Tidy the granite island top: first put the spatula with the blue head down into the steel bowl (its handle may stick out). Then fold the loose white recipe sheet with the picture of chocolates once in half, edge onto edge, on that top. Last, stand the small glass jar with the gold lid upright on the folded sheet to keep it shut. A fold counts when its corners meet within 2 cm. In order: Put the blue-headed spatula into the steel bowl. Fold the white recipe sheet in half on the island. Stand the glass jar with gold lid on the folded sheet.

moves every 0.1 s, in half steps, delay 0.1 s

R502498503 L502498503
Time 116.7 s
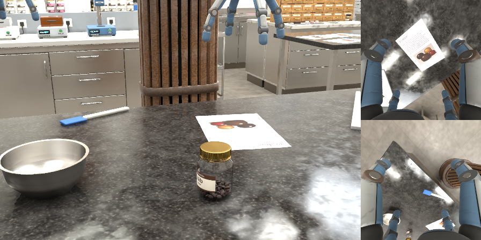C518 R360516552500600500596500528195t500390679i609500679m500609679r391500679e461448531 L544527519500600500404500472195t500610679i610500679m500390679r390500679e628471579

R512504504500502500500t500506500i494500500m500494500r506500500
R526514505500504500500t500512500i489500500m500489500r511500500
R545528506500506500500t500511500i489500500m500489500r511500500
R562540507500508500500t500509500i489500500m500489500r511500500
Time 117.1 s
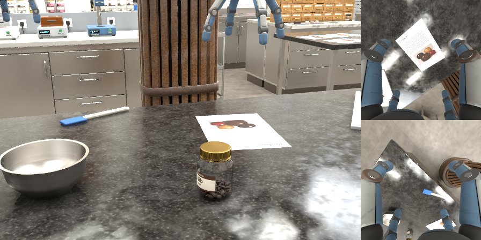C518 R366519552500600500597500525178t500401679i599500679m500599679r401500679e467451531 L544527519500600500404500472195t500610679i610500679m500390679r390500679e628471579

R577548508500510500500t500506500i489500500m500489500r511500500
R582552509500510500500t500505500i489500500m500489500r511500500
R584554508500512500500t500505500i489500500m500489500r511500500
R585556510500512500500t500507500i489500500m500489500r511500500
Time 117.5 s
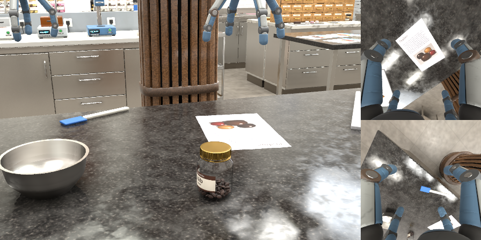C518 R380529553500600500598500519160t500408679i588500679m500588679r412500679e479456532 L544527519500600500404500472195t500610679i610500679m500390679r390500679e628471579

R585554510500512500500t500508500i489500500m500489500r511500500
R585554510500512500500t500508500i489500500m500489500r511500500
R586554507499512498500t500508500i489500500m500489500r511500500
R586554507499512498500t500509500i489500500m500489500r511500500e587540544
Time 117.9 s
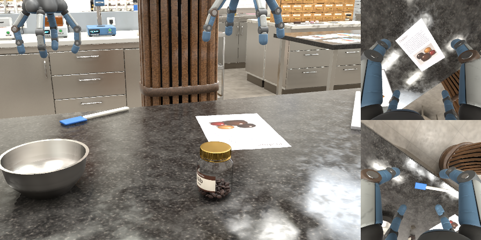C518 R399542554499600500600501509138t500417679i575500679m500575679r425500679e499463538 L544527519500600500404500472195t500610679i610500679m500390679r390500679e628471579

R584554508500512500500t500509500i488500500m500488500r512500500
R585556510500510500500t500509500i488500500m500488500r512500500
R584558508499510498500t500509500i488500500m500488500r512500500
R580560508499512498500t500511500i487500500m500487500r513500500
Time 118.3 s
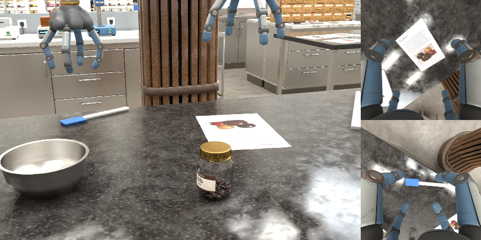C518 R420556556499600500600501499109t500430679i559500679m500559679r441500679e523473552 L544527519500600500404500472195t500610679i610500679m500390679r390500679e628471579

R570564507500510500500t500512500i489500500m500489500r511500500
R558572507500508500500t500512500i494500500m500494500r506500500
R543574505499506498500t500513500i496500500m500496500r504500500
R527574502t500502499i496500499m500496499r504500499
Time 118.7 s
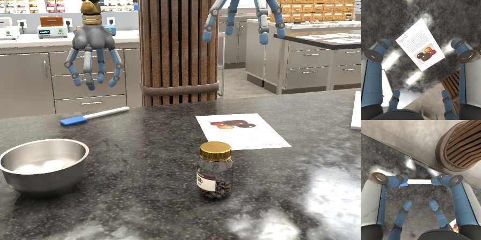C518 R432570557499600500600501493087t500443679i549500679m500549679r451500679e533478562 L544527519500600500404500472195t500610679i610500679m500390679r390500679e628471579

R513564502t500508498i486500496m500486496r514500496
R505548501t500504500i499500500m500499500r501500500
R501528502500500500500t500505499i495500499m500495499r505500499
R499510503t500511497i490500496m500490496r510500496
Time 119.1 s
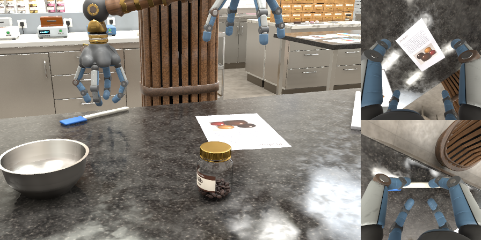C518 R435583556500600500600500492072t500451678i543500678m500543678r457500678e535486565 L544527519500600500404500472195t500610679i610500679m500390679r390500679e628471579

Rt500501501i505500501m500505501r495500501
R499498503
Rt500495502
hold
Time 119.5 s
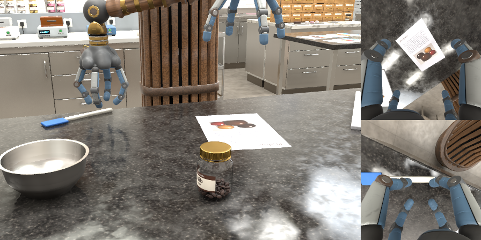C518 R435583557500600500600500492074t500453679i546500679m500546679r454500679e535486565 L544527519500600500404500472195t500610679i610500679m500390679r390500679e628471579

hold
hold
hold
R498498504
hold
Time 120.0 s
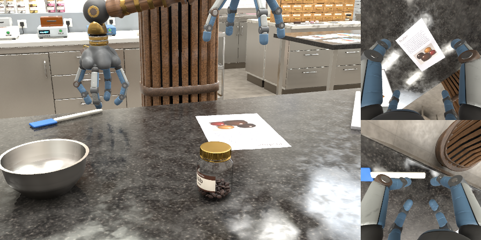C518 R435583557500600500600500492076t500452679i548500679m500548679r452500679e535486565 L544527519500600500404500472195t500610679i610500679m500390679r390500679e628471579

hold
R496500500t500501500i499500500m500499500r501500500
R479502496t500502500
R460504491t500508498i489500497m500489497r511500497
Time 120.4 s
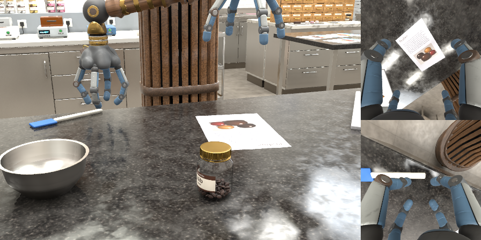C518 R434583557500600500600500492075t500453679i547500679m500547679r453500679e533487563 L544527519500600500404500472195t500610679i610500679m500390679r390500679e628471579

R442506486t500502500i498500500m500498500r502500500e448528456
R430508481t500504499i494500498m500493498r506500498
R426508481t500512496i483500494m500483494r517500494
R430508484t500501500i498500500m500498500r502500500
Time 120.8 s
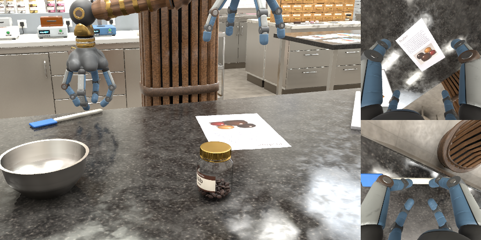C518 R421585553500600500600500492063t500458678i541500677m500541677r459500677e520492552 L544527519500600500404500472195t500610679i610500679m500390679r390500679e628471579

R449518489t500506499i491500498m500492498r509500498
R471528494t500493503i510500504m500511504r490500504
R488534500i508500503r492500503
R497532502
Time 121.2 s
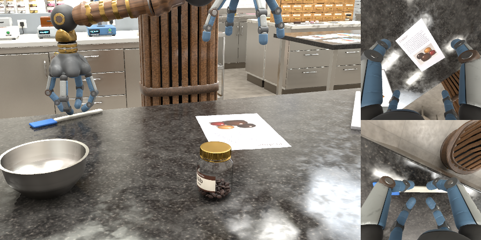C518 R411590550500600500600500492056t500461678i536500677m500537677r464500677e512497548 L544527519500600500404500472195t500610679i610500679m500390679r390500679e628471579

R501520502
hold
Ri502500501r498500501
Ri503500501m500502501
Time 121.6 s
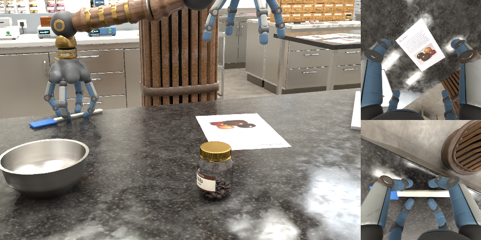C518 R411593550499600500600501492064t500458679i541500678m500542678r459500678e512498548 L544527519500600500404500472195t500610679i610500679m500390679r390500679e628471579

Rr497500501
Rt500498500
R501506502t500502500i500500501m500500501r501500501
R501504502t500504501i497500501m500497501r504500501
R502502499
Rt500505500i496500500m500496500r505500500
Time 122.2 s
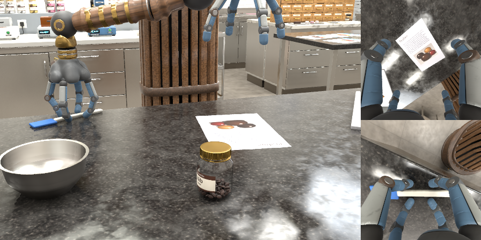C518 R411593550500600500600500492060t500460679i540500679m500541679r460500679e512498548 L544527519500600500404500472195t500610679i610500679m500390679r390500679e628471579

Rt500506500i495500500m500495500r506500500
Rt500506500i495500500m500495500r506500500
Rt500505500i495500500m500495500r505500500
Rt500506500i495500500m500495500r505500500
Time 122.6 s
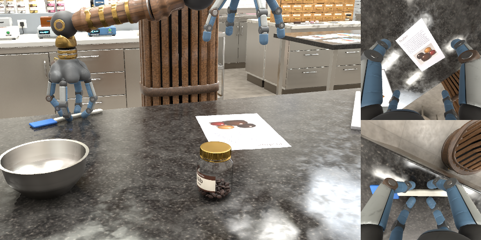C518 R411593550499600500600500492049t500467679i535500679m500535679r467500679e512498548 L544527519500600500404500472195t500610679i610500679m500390679r390500679e628471579

Rt500506500i495500500m500495500r505500500
Rt500505500i495500500m500495500r505500500
Rt500506500i495500500m500495500r505500500
Rt500505500i495500500m500495500r505500500
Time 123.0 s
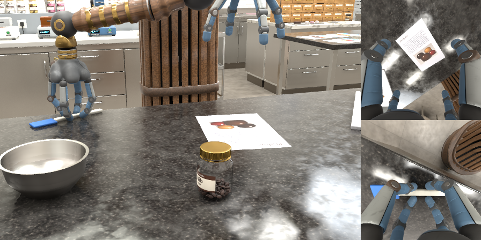C518 R411593550499600500600501492035t500474679i529500679m500529679r472500679e512498548 L544527519500600500404500472195t500610679i610500679m500390679r390500679e628471579

R502502503t500501500i495500500m500495500r501500500
Rt500499499i495500500m500499500
Rt500502499i499500500m500499500r502500499
R501500502t500506498i496501498m500496498r507500497
R502484496t500508497i494501497m501492497r510500496
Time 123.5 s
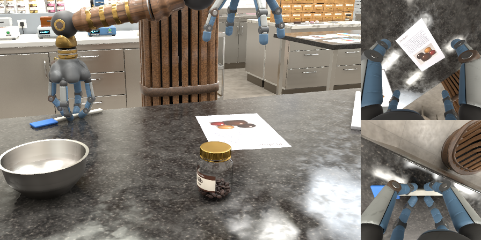C518 R411592550499600500600501492032t500474679i525499679m499527679r473500679e512498548 L544527519500600500404500472195t500610679i610500679m500390679r390500679e628471579

R504462488i493501496m501492496
R508436479r509498497
R510416473t500505498i494501497e517450501
R512404469r508497497e515442502
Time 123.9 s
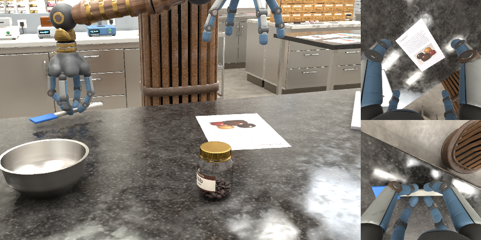C518 R413583546500600500600500492028t500477679i524499678m499525678r475502679e515490548 L544527519500600500404500472195t500610679i610500679m500390679r390500679e628471579

R513402464501502497500i495502498r508497496e514438501
R516410449501502495500
R519422435500502493500
R523440418500504488500
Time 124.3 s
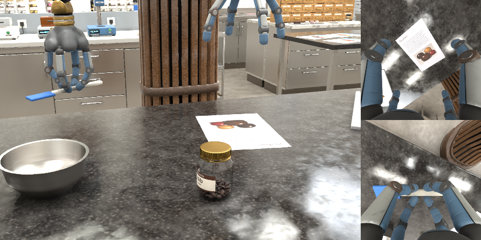C518 R416563536502600500600498491028t500477679i524499678m499525678r475502679e516476548 L544527519500600500404500472195t500610679i610500679m500390679r390500679e628471579

R527460409502506485500m501495498r508496496
R529476404501506483500
R529488401500508481500
R531492400499508479500
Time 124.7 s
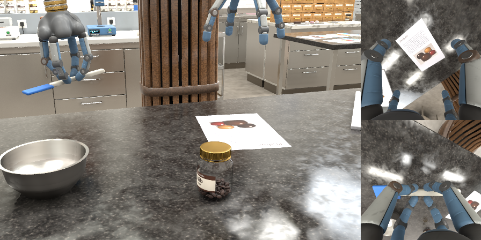C518 R422555516513599502598487486028t500477679i524499678m499525678r475501679e510467544 L544527519500600500404500472195t500610679i610500679m500390679r390500679e628471579

R529492401499508479500
R529492401499506479500e450490474
R529492401500506481500i495503498m502495498r508495497e444498473
R531492400500508481500
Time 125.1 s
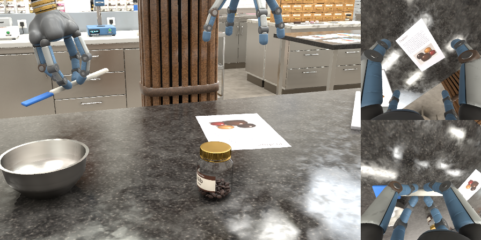C518 R428554496526597502595475481028t500477679i524499678m499525678r475501679e502464539 L544527519500600500404500472195t500610679i610500679m500390679r390500679e628471579

R531492400499508479500
R531492400499508479500
R531492400498508480500
R532492402498508480500
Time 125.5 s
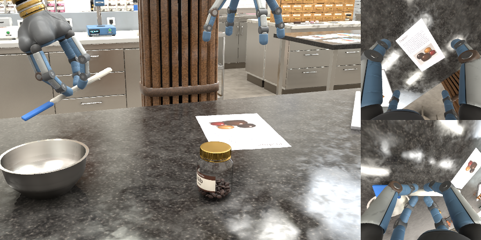C518 R435552474539592503590463476028t500477679i524499678m499525678r475501679e489463534 L544527519500600500404500472195t500610679i610500679m500390679r390500679e628471579

R532494402498508480500
R529494408498508480500
R526494419498508480500
R521494438498508485500
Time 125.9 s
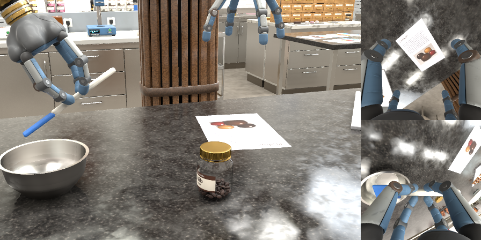C518 R443550450552585501582450470028t500477679i524499678m499525678r475501679e467466529 L544527519500600500404500472195t500610679i610500679m500390679r390500679e628471579

R517494457497506490500m503495498r509495496
R511496479497504495500
hold
hold
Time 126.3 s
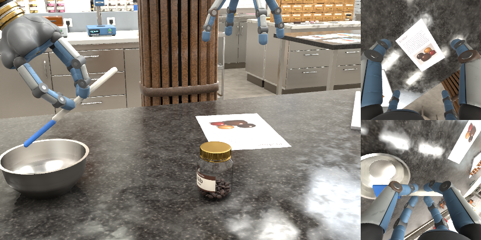C518 R445550441557582500578446468029t500477679i524499678m499525678r475501679e461468528 L544527519500600500404500472195t500610679i610500679m500390679r390500679e628471579

hold
hold
hold
hold
